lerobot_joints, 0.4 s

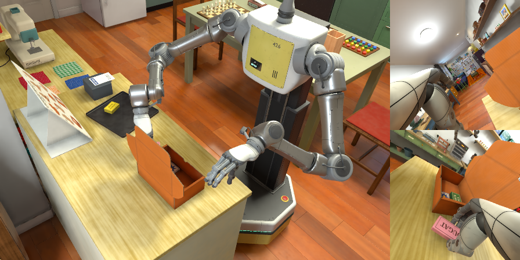R joints 38 48 -45 104 67 -59 -11, 636 -178 45, 0 0 -100, 50 87 0, 31, tips 14 25 134, 26 73 136, 6 73 135, -11 45 61. L joints 20 38 -24 125 -4 -65 48, 667 262 242, 62 -1 -79, -79 2 -62, 104, tips 9 10 133, 24 -110 136, 7 -112 135, -11 -113 131. Torso joints 790. Camera 1231 710 1096, -52 -53 -67, -74 68 4
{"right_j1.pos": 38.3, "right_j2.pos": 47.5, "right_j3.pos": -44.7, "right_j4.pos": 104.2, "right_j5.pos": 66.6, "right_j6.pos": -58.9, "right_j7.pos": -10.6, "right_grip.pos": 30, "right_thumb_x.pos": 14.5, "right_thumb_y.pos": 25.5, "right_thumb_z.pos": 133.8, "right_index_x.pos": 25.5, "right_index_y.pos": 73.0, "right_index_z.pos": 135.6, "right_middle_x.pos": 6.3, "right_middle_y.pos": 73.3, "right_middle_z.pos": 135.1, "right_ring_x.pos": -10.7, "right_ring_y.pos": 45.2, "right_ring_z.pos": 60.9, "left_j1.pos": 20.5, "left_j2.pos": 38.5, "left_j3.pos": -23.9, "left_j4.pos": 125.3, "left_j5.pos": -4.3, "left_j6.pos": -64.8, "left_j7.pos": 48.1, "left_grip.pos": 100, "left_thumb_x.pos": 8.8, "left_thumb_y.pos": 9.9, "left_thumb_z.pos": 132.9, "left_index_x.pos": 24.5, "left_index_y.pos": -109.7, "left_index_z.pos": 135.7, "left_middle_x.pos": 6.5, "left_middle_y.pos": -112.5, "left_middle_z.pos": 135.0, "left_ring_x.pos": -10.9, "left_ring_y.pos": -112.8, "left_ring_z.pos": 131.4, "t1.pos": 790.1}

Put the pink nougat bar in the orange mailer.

{"right_j1.pos": 47.8, "right_j2.pos": 46.6, "right_j3.pos": -44.1, "right_j4.pos": 104.8, "right_j5.pos": 77.3, "right_j6.pos": -66.6, "right_j7.pos": -16.2, "right_grip.pos": 16, "right_thumb_x.pos": 15.5, "right_thumb_y.pos": 43.6, "right_thumb_z.pos": 129.7, "right_index_x.pos": 24.4, "right_index_y.pos": 63.3, "right_index_z.pos": 133.3, "right_middle_x.pos": 5.9, "right_middle_y.pos": 64.7, "right_middle_z.pos": 132.1, "right_ring_x.pos": -10.7, "right_ring_y.pos": 47.2, "right_ring_z.pos": 59.9, "left_j1.pos": 20.5, "left_j2.pos": 38.5, "left_j3.pos": -23.8, "left_j4.pos": 125.2, "left_j5.pos": -4.2, "left_j6.pos": -64.8, "left_j7.pos": 48.1, "left_grip.pos": 100, "left_thumb_x.pos": 9.1, "left_thumb_y.pos": 9.3, "left_thumb_z.pos": 132.8, "left_index_x.pos": 24.4, "left_index_y.pos": -111.7, "left_index_z.pos": 134.8, "left_middle_x.pos": 6.4, "left_middle_y.pos": -113.0, "left_middle_z.pos": 135.8, "left_ring_x.pos": -10.9, "left_ring_y.pos": -113.0, "left_ring_z.pos": 131.3, "t1.pos": 790.0}
